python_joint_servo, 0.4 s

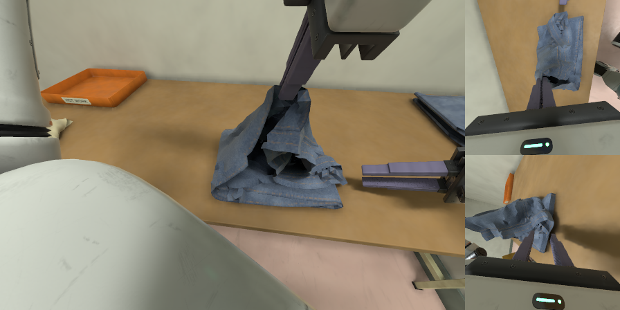R joints 82 49 -85 80 144 -71 0, 495 -101 870, -15 85 -50, 26 -46 -85, 43. L joints 143 23 -96 106 115 -102 21, 387 113 1066, 39 25 -88, -74 -48 -47, 3. Torso joints 213. Base. Head 35 48. Camera 135 45 1180, 55 38 -74, 57 -82 0
right.servo_j([1.439, 0.847, -1.486, 1.399, 2.510, -1.237, -0.008])
right.gripper.move(0.043)
left.servo_j([2.501, 0.394, -1.683, 1.850, 2.010, -1.786, 0.364])
left.gripper.move(0.003)
torso.move(0.213)
base.move(0.000, 0.000, 0.000)
head.move(0.611, 0.837)

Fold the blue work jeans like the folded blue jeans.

right.servo_j([1.403, 0.826, -1.490, 1.424, 2.490, -1.180, -0.010])
left.servo_j([2.501, 0.394, -1.682, 1.849, 2.011, -1.787, 0.364])
left.gripper.move(0.000)
